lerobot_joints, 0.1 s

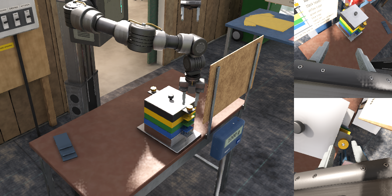R joints 90 22 -104 66 -77 6 32, 623 -248 245, 0 0 -100, 97 23 0, 45. L joints 108 62 -95 122 -49 19 89, 488 210 479, 20 -67 -71, -96 -28 0, 71. Torso joints 906. Base. Camera 852 -1424 1049, -29 78 -55, 93 36 1
{"right_j1.pos": 89.7, "right_j2.pos": 22.2, "right_j3.pos": -104.4, "right_j4.pos": 66.1, "right_j5.pos": -76.6, "right_j6.pos": 5.6, "right_j7.pos": 31.6, "right_grip.pos": 40, "left_j1.pos": 108.1, "left_j2.pos": 61.6, "left_j3.pos": -94.9, "left_j4.pos": 122.1, "left_j5.pos": -48.8, "left_j6.pos": 19.1, "left_j7.pos": 89.4, "left_grip.pos": 65, "t1.pos": 906.3, "forward.pos": 0.0, "left.pos": 0.0, "turn_left.pos": 0.0}

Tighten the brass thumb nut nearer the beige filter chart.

{"right_j1.pos": 93.8, "right_j2.pos": 23.6, "right_j3.pos": -107.9, "right_j4.pos": 73.9, "right_j5.pos": -75.3, "right_j6.pos": 7.9, "right_j7.pos": 32.9, "right_grip.pos": 40, "left_j1.pos": 108.3, "left_j2.pos": 61.6, "left_j3.pos": -94.8, "left_j4.pos": 122.1, "left_j5.pos": -48.9, "left_j6.pos": 19.3, "left_j7.pos": 89.6, "left_grip.pos": 65, "t1.pos": 904.5, "forward.pos": 0.0, "left.pos": 0.0, "turn_left.pos": 0.0}
